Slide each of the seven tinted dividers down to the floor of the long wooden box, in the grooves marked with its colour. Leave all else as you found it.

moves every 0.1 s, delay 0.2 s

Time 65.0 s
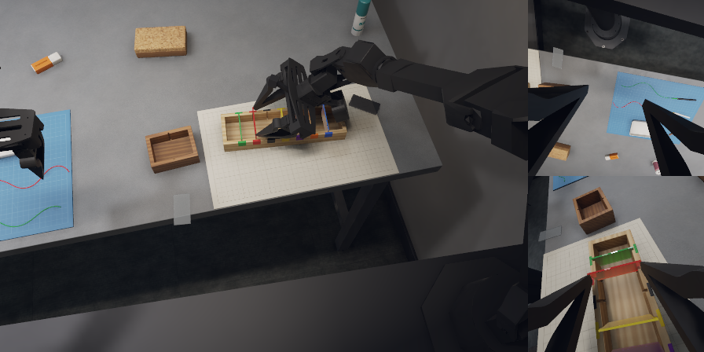C564 R493685369432573491486499599059 L410644323498600499401498485066

R494486507505500494508
R494485508506500488500
R494484508508500482500
R496489506508499475500
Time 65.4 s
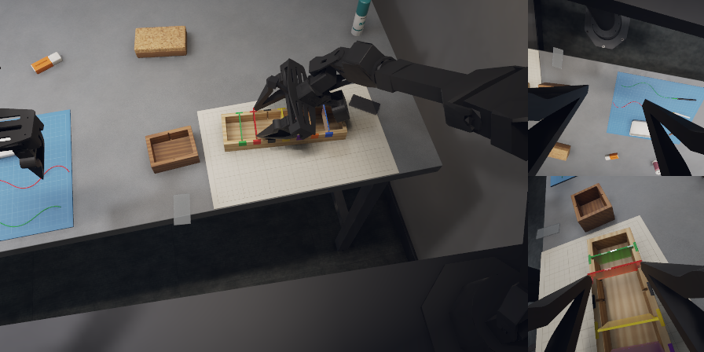C564 R494685369435575492486499599060 L410644323498600499401498485066

R497494504509499470508
R498494504509498469500
R498495504509498470500
R498494504508499474500
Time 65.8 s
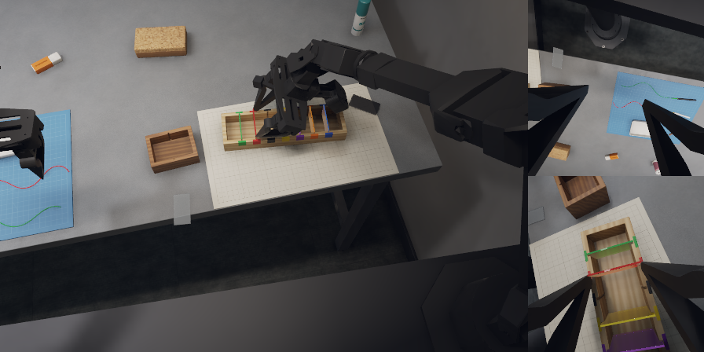C564 R494686370457590495487499599060 L410644323498600499401498485066

R498493504507499480500
R497493503505499488500
R497494503
R497494503502499498500
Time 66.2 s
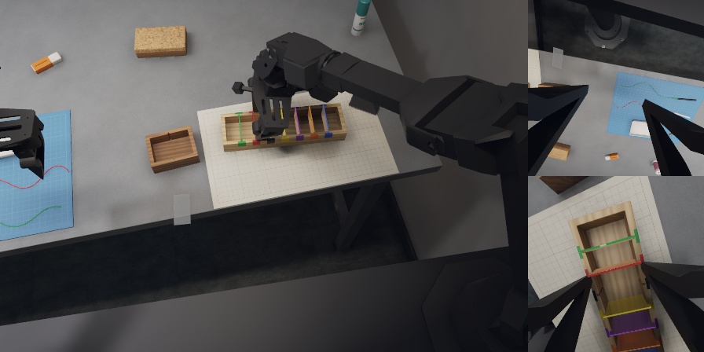C564 R495686370486599501487497599060 L410644323498600499401498485066

hold
hold
R497494502501500501510
hold
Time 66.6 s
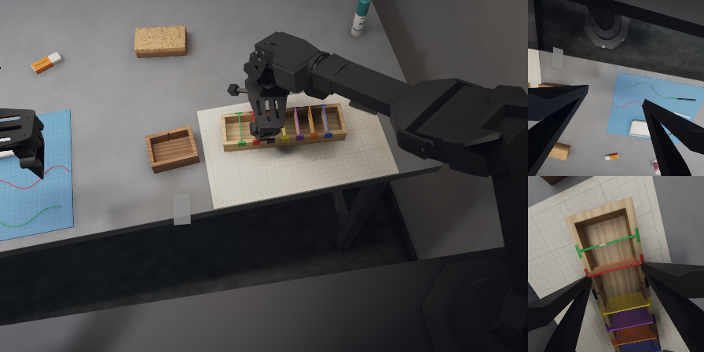C564 R495686370492600502486496599060 L410644323498600499401498485066

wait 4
R495482504503500502500
R496472505504499503500
R503468506503493503500
R510465508503485503500
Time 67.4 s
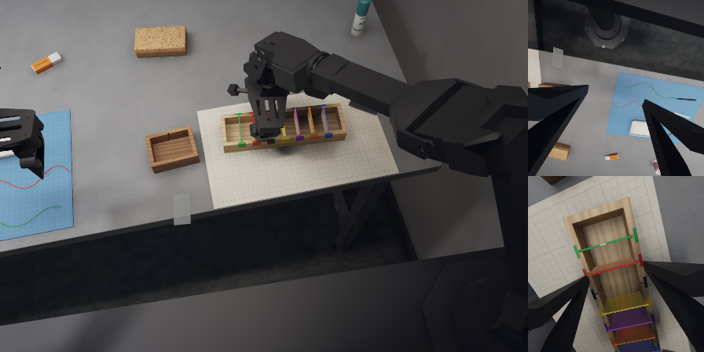C564 R495686370492600502486497599066 L410644323498600499401498485066

R517464513502471503500
R524468517501459502500
R527477517499451502500
R527483516498447503500
